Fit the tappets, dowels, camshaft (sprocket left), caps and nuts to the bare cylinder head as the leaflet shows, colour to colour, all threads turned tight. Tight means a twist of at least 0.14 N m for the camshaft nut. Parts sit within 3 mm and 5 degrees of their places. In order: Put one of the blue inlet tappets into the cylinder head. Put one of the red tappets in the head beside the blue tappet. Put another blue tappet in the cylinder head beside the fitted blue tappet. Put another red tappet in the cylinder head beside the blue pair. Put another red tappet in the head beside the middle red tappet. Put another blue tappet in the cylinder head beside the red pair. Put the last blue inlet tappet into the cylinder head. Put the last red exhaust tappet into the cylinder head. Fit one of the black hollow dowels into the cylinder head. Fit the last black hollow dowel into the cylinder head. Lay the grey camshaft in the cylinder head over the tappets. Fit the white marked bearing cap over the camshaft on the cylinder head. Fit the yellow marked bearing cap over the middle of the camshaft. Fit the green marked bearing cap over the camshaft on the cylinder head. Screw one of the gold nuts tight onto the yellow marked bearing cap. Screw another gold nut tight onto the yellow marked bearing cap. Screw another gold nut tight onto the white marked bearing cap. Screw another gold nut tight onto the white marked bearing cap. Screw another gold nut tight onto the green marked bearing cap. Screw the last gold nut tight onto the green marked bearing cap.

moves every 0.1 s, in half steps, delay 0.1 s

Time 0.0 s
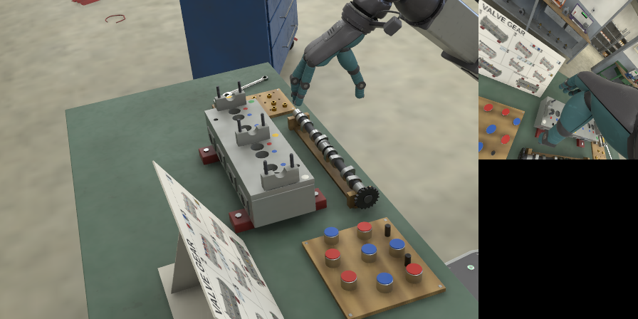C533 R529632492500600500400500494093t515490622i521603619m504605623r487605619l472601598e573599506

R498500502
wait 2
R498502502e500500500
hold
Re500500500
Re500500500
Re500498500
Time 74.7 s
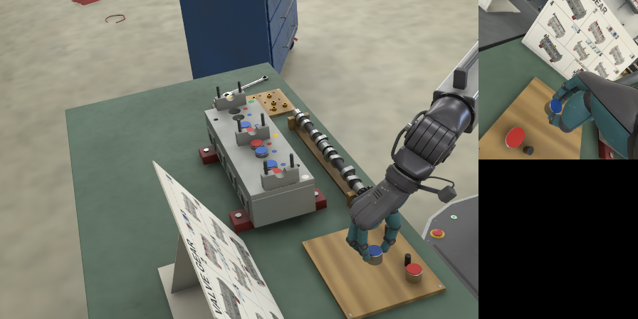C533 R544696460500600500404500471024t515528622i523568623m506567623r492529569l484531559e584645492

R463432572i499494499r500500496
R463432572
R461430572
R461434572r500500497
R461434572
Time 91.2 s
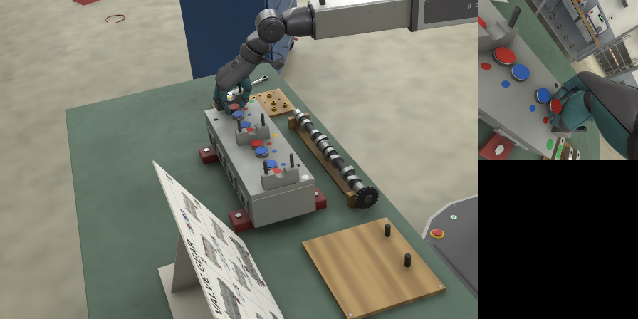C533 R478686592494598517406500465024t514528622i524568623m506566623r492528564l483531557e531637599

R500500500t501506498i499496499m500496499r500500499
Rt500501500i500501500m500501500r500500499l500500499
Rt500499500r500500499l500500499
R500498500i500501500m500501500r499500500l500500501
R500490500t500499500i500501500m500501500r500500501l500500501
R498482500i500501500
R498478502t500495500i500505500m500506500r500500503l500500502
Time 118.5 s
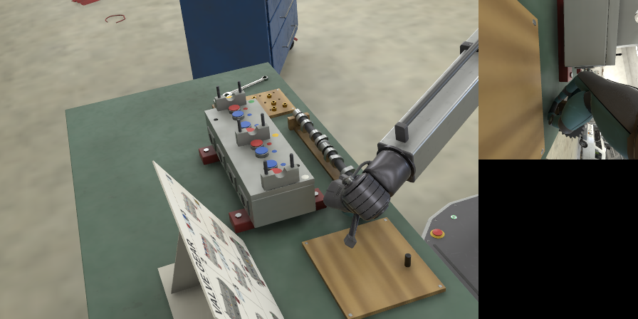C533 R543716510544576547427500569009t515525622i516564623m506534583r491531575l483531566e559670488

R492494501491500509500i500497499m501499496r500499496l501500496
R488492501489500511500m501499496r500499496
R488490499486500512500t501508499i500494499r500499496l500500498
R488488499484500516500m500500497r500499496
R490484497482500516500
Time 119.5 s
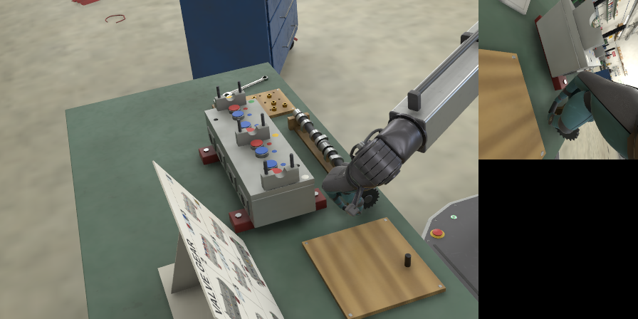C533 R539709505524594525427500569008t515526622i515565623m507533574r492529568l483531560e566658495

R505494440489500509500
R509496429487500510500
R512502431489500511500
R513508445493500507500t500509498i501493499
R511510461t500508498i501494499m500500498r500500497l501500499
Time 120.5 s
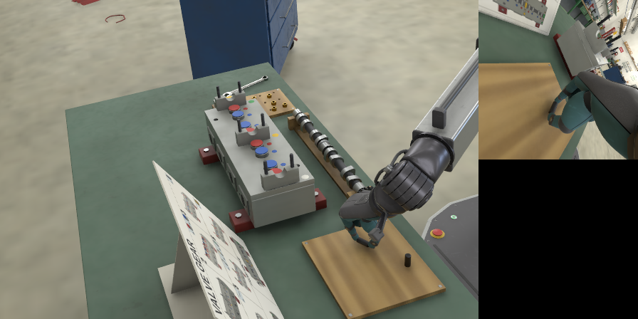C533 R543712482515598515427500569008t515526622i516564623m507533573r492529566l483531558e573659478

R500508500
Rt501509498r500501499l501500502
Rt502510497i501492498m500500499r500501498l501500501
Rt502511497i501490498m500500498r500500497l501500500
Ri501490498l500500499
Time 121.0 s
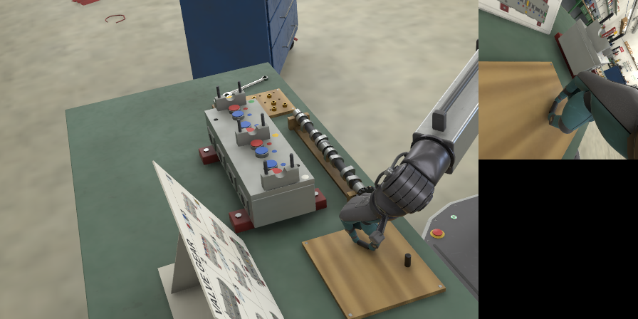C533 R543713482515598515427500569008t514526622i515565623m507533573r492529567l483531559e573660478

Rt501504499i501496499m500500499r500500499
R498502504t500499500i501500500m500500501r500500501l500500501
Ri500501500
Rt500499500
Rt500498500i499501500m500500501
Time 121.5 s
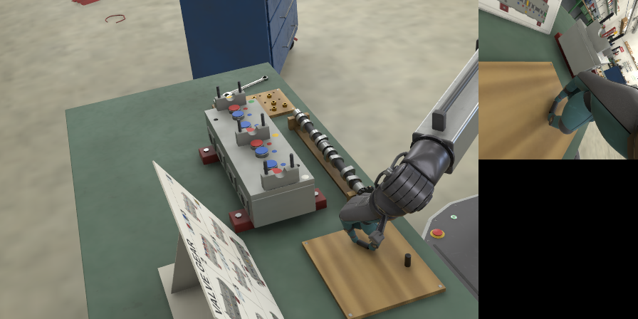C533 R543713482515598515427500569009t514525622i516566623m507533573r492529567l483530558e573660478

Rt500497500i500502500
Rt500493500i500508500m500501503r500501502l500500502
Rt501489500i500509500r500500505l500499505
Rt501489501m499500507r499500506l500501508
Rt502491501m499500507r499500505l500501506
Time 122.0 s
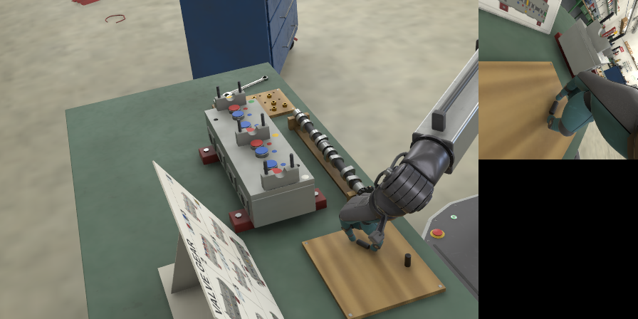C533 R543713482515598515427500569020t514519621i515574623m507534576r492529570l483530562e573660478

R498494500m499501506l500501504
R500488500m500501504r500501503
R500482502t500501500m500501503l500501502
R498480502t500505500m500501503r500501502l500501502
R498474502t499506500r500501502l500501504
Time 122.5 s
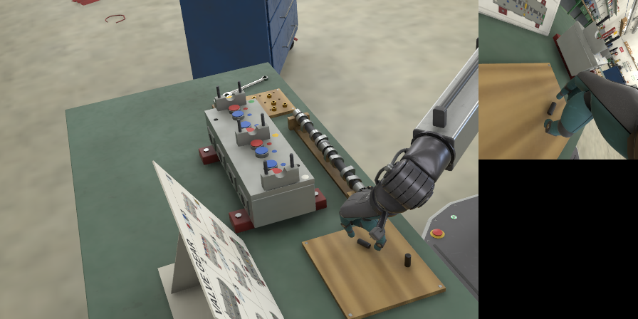C533 R543710482515598515427500569027t516513622i515576623m506534584r492530576l482531567e573658478

R498470502m500501502l500501502
R498466502m500502502l500501502
R500464502
R500474502l500500501
Rl500500501
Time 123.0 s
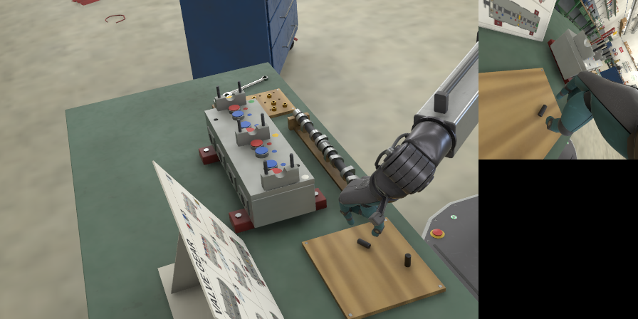C533 R543702482515598515427500569023t515519622i515576623m506536587r492531578l482532570e573651478

hold
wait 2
Rt500498500i500503500
Rt500491501i500511499
Rt500480501i500520498
Rt500475500i500523496
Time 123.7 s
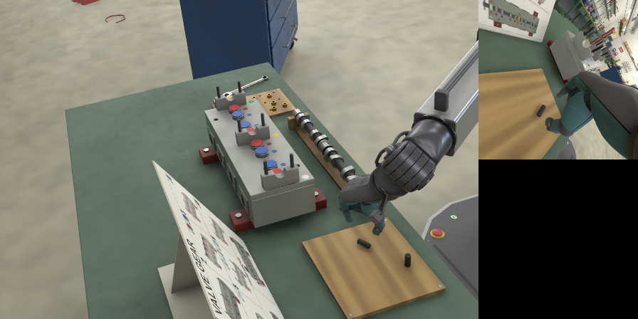C533 R543701482515598515427500569031t515514623i515583622m506537587r492531578l482532570e573650478

Rt500480499
hold
hold
hold
R498492502494490499500t500501500i500499501
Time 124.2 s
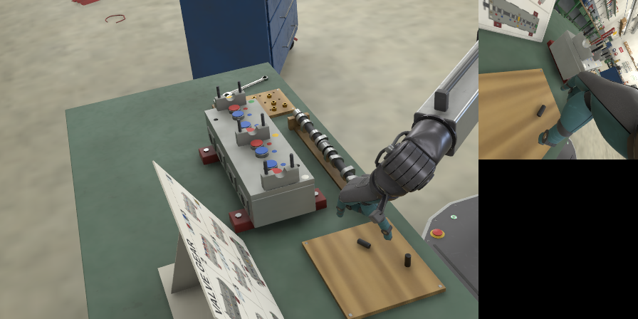C533 R543701482515598515427500569065t515490622i515603619m506537587r492531578l482532570e573650478

R498486502486480500500t500504500i500496501
R500488504484476500500t500508500i500493502
R499490506484476500500t500510500i500491503
R499494508482474500500t500510499i500493502
R497498510480470500500t500510495i500493499
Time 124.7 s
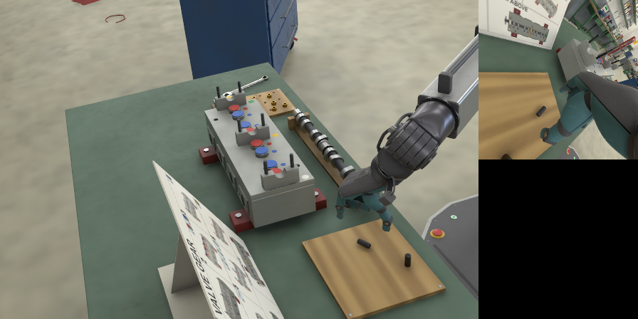C533 R543699482513599505415508553052t515499622i515595621m506537587r492531578l482532570e577646487

R495502511478470499500t500511489i500491492
R495506511478472499500t500510487i500490487
R497508508480472500500t501510489i501490485
R497508506480470500500t501509492i501490490
R497510506478470499500t502510495i502490495
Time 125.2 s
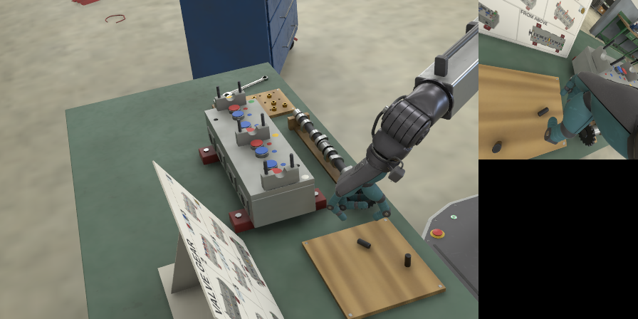C533 R542700484514598490404516524027t516516608i516580608m506537587r492531578l482532570e579645503

R497510506478470499500t501510497i501490499
R497510506480470500500t501504499i501495500
R497512506480472500500t500503499i500495500
R498512504478472499500
R498510504478470499500t500502500i500498500
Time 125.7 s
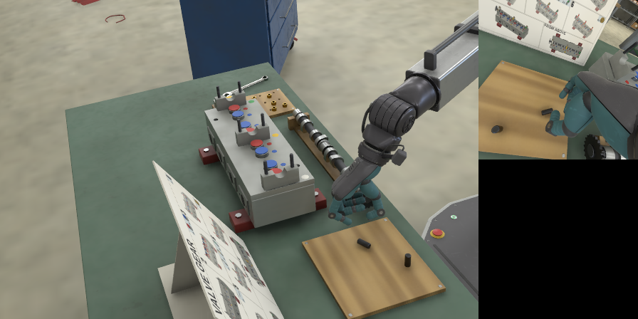C533 R542703484519595476402518493012t517526604i517569605m506536587r492531578l482532570e578649518

R497510506478470499500t500499500
R497512506480470500500t500503499i501495498m500499498r500500498l501500499
R498512504480470500500t500499500i500499500m500500499r499500500l500500501
R496512503478470499500t500501499i500498499l500500501
R498512504478470497500t501500501i500502501m500500501
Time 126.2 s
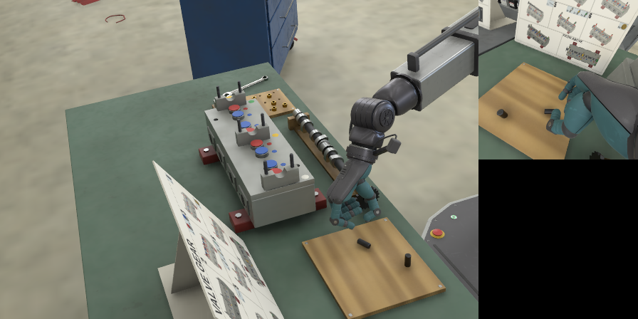C533 R542706484528589465408513462009t517527604i518566605m506536586r491531578l482532570e573655530

R498512504480470498500m500500501
R496512503478470499500
R498512502478470497500
R496510502480474498500
R496510503484478500500
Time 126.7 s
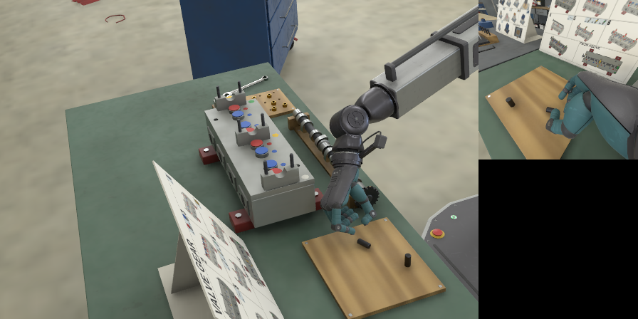C533 R542708484539581457423504436009t518528604i518567605m506536587r491531578l481532571e563663539

R498508504490486499500
hold
hold
hold
R505514495500502500500
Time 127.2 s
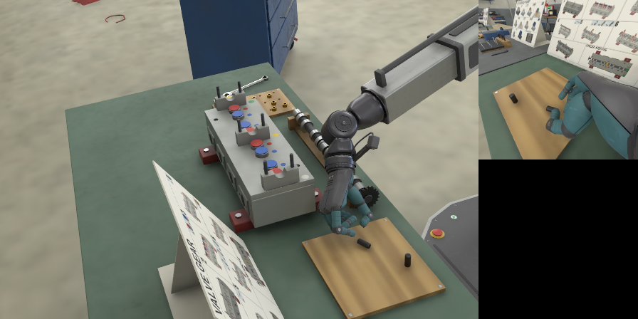C533 R542710484543579456429500430009t518528604i518567605m506536587r491531578l481532571e559667541

R509528489502504500500
R507528491
R505522493
R505518495
R504518497
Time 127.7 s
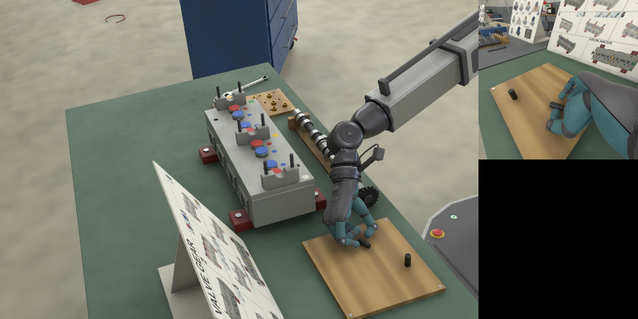C533 R544716482542579456428500431009t518528604i518567605m506536587r491531578l481532571e561672539

hold
hold
hold
Rt499504499i500496499
Rt499505500i500495499
hold
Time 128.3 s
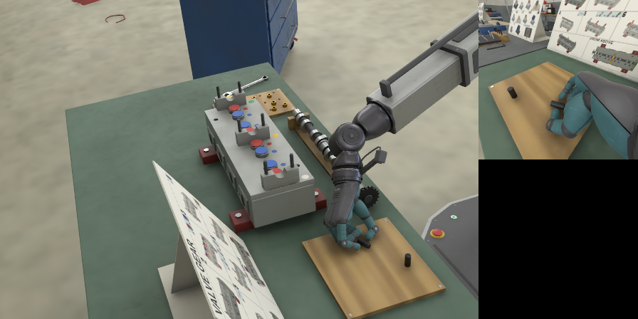C533 R544717482541580456427500431008t518528604i518566605m506536587r491531579l482532570e562673538

Rt500503500i501495499
Ri501495499
Rt501502500
Rt500503500i500496499
Rt500504500i500496499
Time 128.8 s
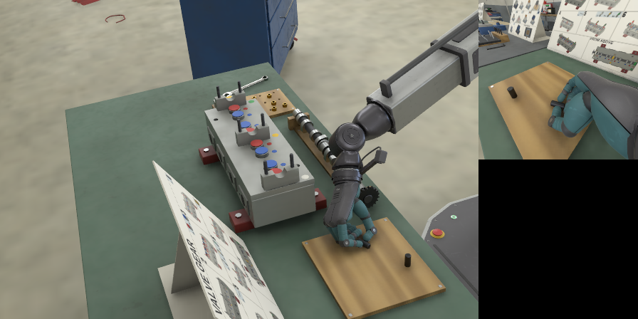C533 R544717482541580456427499431000t517534604i519558604m506536587r491531579l482532570e562673538

Rt500504500i501496499
Rt500501498i500499499r500500499
Rt501503497i501497498m500499497r501499496l501500498
Rm500498496l501500497
R502504500t501504498i501496498m500498496r500499496l501499496
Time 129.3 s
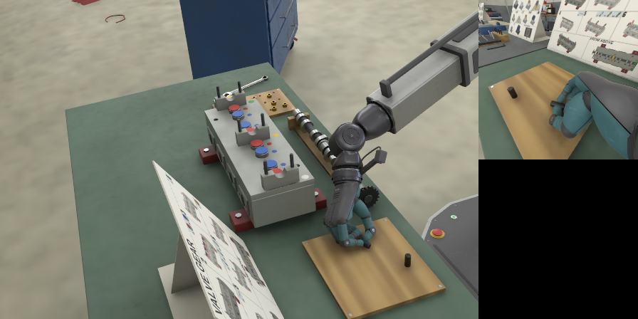C533 R544717482541580456427500431000t518536604i519556603m507536586r491531578l482532570e562673538

R502498500t500504498i501495498m500498496r500499496l501499496
R502490500502500500500t500505497i501494497m500498496r500499496l501499496
R500484500509500507500t500506496i501493496m500499496r500499496l501500496
R500484498516500516500t500504497i500495497m500499496r500499496l501500496
R502486498522500521500i500496498m500499496r500499496
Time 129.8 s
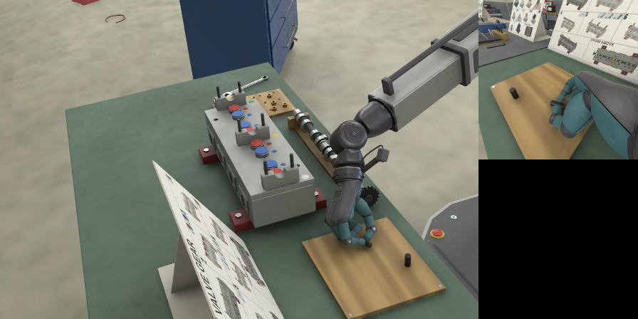C533 R544715481539582459428500431000t518537604i520556604m507533580r492530572l483531564e563670537

R502486498525500523500m500499496r500499496l501500498
R502484498527500525500i501495497m500500497
R502486498527500525500t500505497i501494497m500500497r500500497l500500499
R502486498527500525500t500506496i501494496m500500497r500500497l500500498
R500488498525500527500i501493496m500500497r500500496
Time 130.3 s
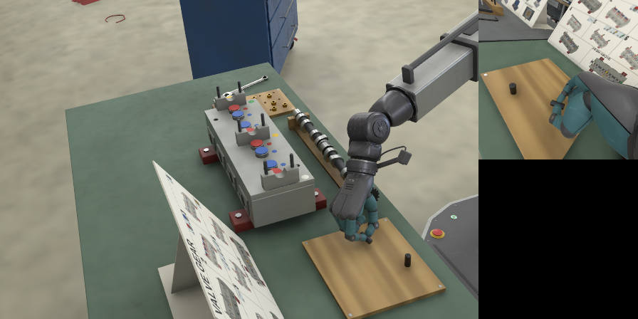C533 R544712481519596480427500431000t518537604i519556604m507532574r492528568l483531560e572661529

R500490500525498525500t500507495i501492495m500500497
R500492504527498525500t501508495r500500497l501500499
R498494504527500525500i502492495m500500498
R498498504525500525500
R495500505525500525500t500508495r500501498
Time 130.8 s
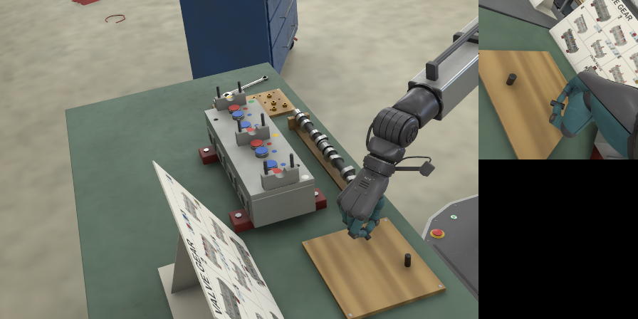C533 R544709482495600505428500431000t518537605i519556604m507532571r492528565l483531557e581656519

R497502506525500525500i501492495
R498502504525500523500
R498504502525500523500
R500508500525500523500
R502512498525500525500
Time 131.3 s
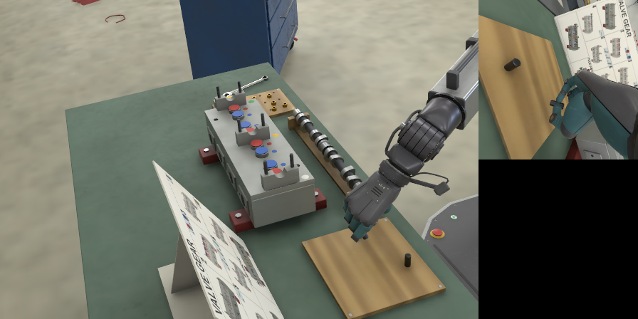C533 R542710484472592528428500431000t518537605i521556604m507532570r493529564l483531557e590659511

R502516498527500525500
R502514498527500525500
R502514498525500525500
R502514498523498523500t501509494
R500514498522498521500t501507495i500493496
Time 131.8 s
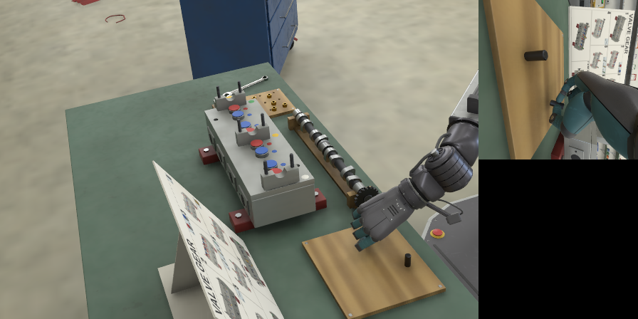C533 R542713484452573549428499431000t518537605i521556604m507532570r493529564l483531557e598668501

R500510498514500514500t500505496i499495497
Rt501505496
R498506504502500500500t501506496i499494496
Rt502507495i501492495
R498502502t502508495
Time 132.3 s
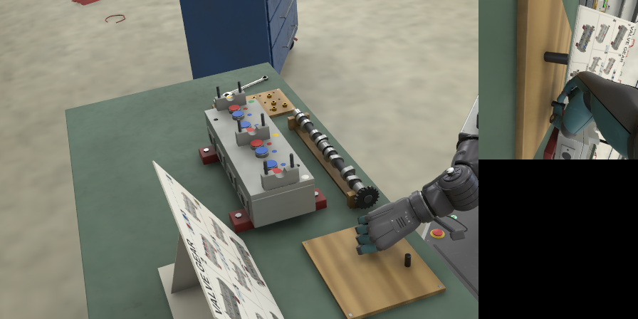C533 R543714484445561556429500430000t518537604i519557604m507532570r493529564l483531557e602674498

Rt501504498i501496498r500500499
Rt499500500i500501500r500500501
Rt500499500r499500500
Rr500500499
Rt500498500i499501501r500500499
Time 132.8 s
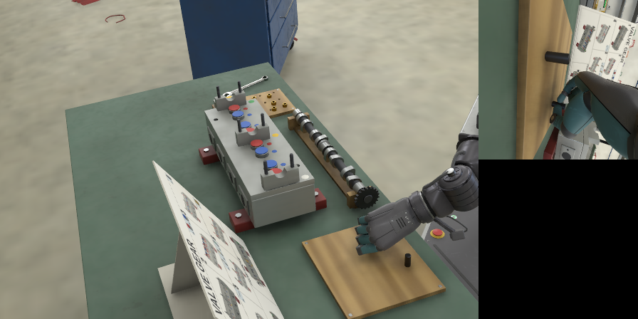C533 R543714484445561556429500430000t517537604i519557604m507532570r493529565l483531557e602674498

Rt500496500i499505501m500500503r500500503l500499504
Rt500493501i499508501m500502511l499500508
Rt500491500i499510501m500501508r499502509l499500507
Rm500500508l499502509
Ri499504500m500501506r499500505
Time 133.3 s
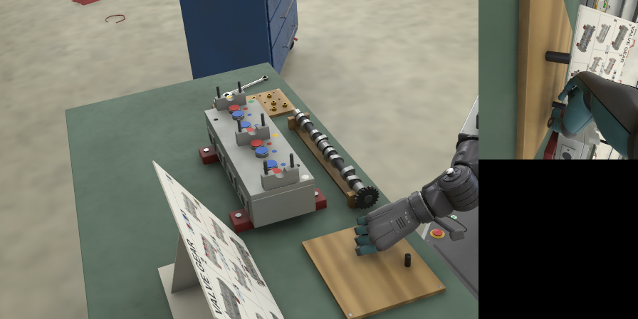C533 R542714484445562556429500430005t517529605i518565605m507533578r492529570l482530563e601674498

Rm499503507r499501503l500502505
Rr500501503
R500498500m500501503l501501502
R502492498m500501502
R504488497
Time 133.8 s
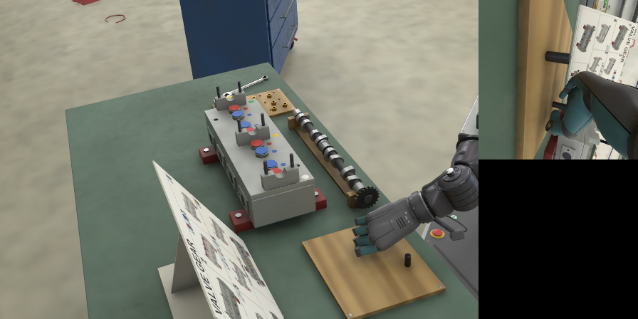C533 R543714484445562556429500430012t517526604i517569605m506536586r492531577l482532569e602674498

R505488495l500500501
R505488495
R505486493
R507482491
R509478491
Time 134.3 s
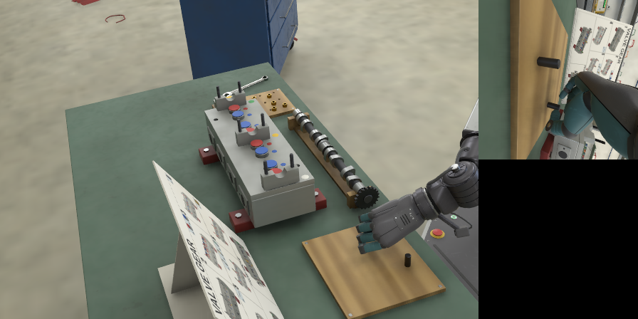C533 R544711482445562556429500430012t517526604i517569605m506536587r492531578l482532570e603671496

R507482493
hold
hold
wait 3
Rt500498503i499504505
Rt502489511i498515512
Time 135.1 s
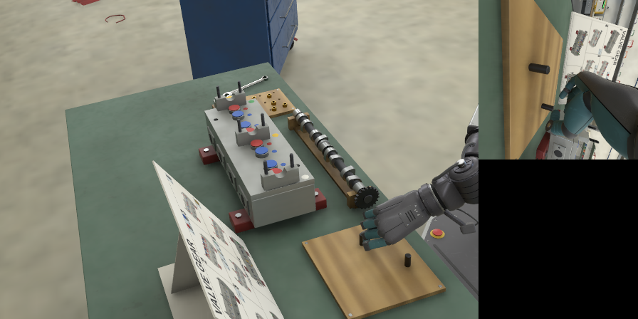C533 R546708481445562556429500430012t517526604i517569605m506536587r492531578l482532570e604669495

Rt501477516i498526513
Rt498470514i499526509
Rt497475507i500520502
hold
Rt499494500
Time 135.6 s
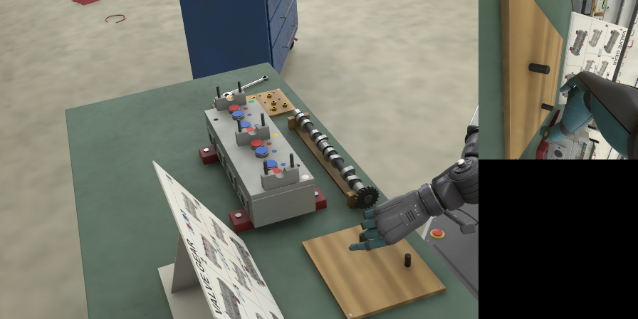C533 R546708481445562556429500430057t517496622i515600620m506536587r492531578l482532570e604669495

hold
R498498502498502500500t499502500i500499501
R498490502493506495500t499506500i500496502
R498482502485508490500t499509500i500493502
R496478502479510487500t500510500i500491503
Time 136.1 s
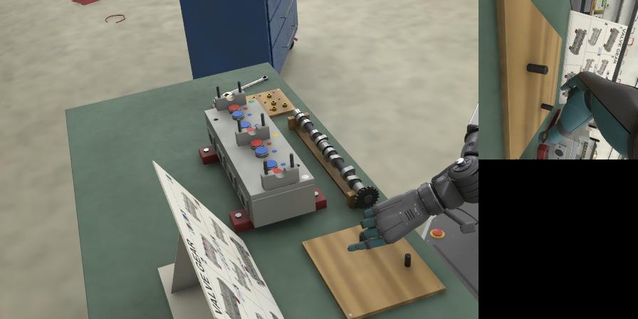C533 R546707481447564556427499432061t515493622i515602619m506536587r492531578l482532570e604667495

R496480503476514485500t500511500i500490503
R496482503474514485500t500511500i500491502
R496482503476514485500t500510500i500491502
R493482505476514485500t500508500i500491501
R494480503476514485500t500506500i500490501
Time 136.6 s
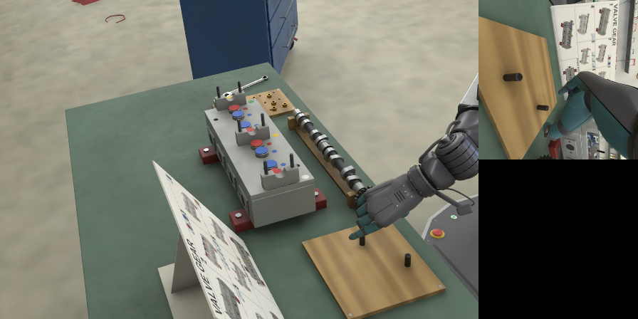C533 R546702481463581545419495442039t515509622i515588622m506536587r492531578l482532570e599657498

R495482505476514485500t500505500i500489500
R493484507474514485500t500504500i500489500
R493484507476514485500t500505500
R491486509476514485500t500506500i499494500
R489490511476514485500t500507500i499496500
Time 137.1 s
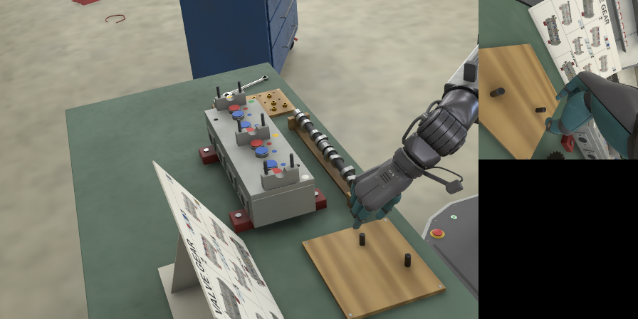C533 R545698481480594528411495454022t515517622i516572623m506536587r492531578l482532570e593649503

R489494511477512487500t500507500
R486498512479512487500t500501499i501495499
R489502511479512487500t501510497i502486498m500499497r500499497l501500498
R493506509479510489500t500503500i500501500m500500499r499500500l501500500
R495510505483510490500t500507499i500497500
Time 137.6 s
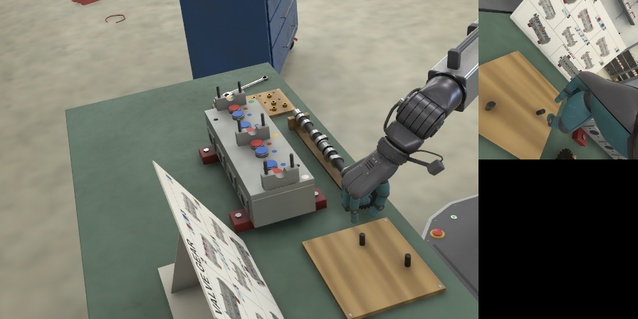C533 R543697483495600509406498466010t515525622i516564622m506536586r492531577l482532570e587646511

R498508504491506493500t499498501i499507501m500501502
R498504502496502498500m500500501
Rm500500501
Ri500502500
R498502502
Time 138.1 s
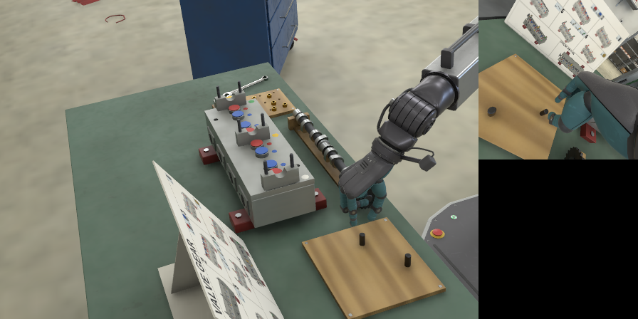C533 R543699483500600500404500471010t515527622i515567623m506536587r491531578l482532570e585647513

R498518504
R500534504500498500500
R500534502
R498530502
R498528502
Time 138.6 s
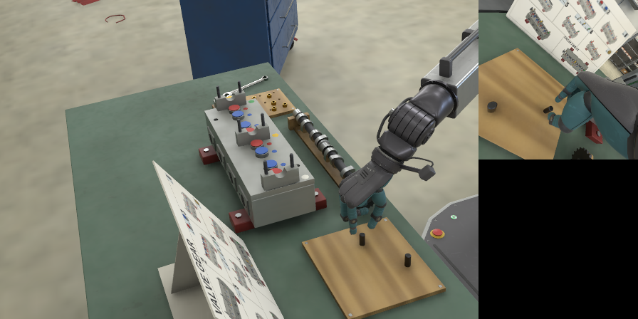C533 R543705484500600500405500470010t515527622i515568623m506536587r491531578l482532570e585652514

R498524502
R500514502
hold
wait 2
Rt500504500i500496499
Rt500505500i500494499
